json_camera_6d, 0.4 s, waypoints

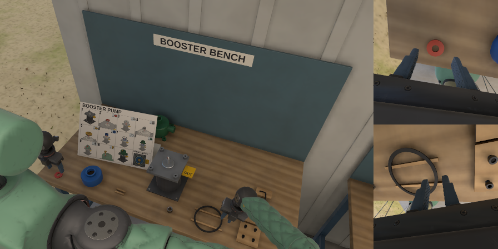R 176 418 1288, -28 62 73, 90 44 -4, 24. L -659 220 1453, -4 71 70, 94 27 -22, 62. Base. Camera 1997, 4 -71 -70
{"right": {"position": [0.176, 0.418, 1.288], "rotation": [0.346, -0.647, 0.680, 0.896, 0.442, -0.036], "gripper": 0.024}, "left": {"position": [-0.659, 0.220, 1.453], "rotation": [0.348, -0.652, 0.674, 0.937, 0.271, -0.221], "gripper": 0.062}, "base": [0.000, 0.000, 0.000]}

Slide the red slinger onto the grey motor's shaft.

{"right": {"position": [0.176, 0.418, 1.288], "rotation": [0.346, -0.647, 0.679, 0.896, 0.442, -0.035], "gripper": 0.024}, "left": {"position": [-0.661, 0.253, 1.485], "rotation": [0.348, -0.647, 0.679, 0.937, 0.266, -0.226], "gripper": 0.062}, "base": [0.000, 0.000, 0.000]}
